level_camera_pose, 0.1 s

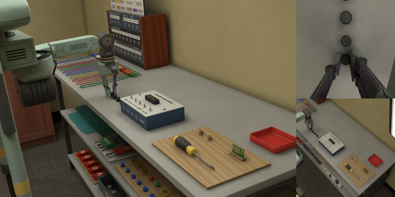R -216 556 1654, 0 100 0, -89 0 -45, 19. Base. Camera 576, -3 34 94, 100 8 0
R446639663500600500411500455019 B500500500

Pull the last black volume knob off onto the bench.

R446639663500600500411500455036
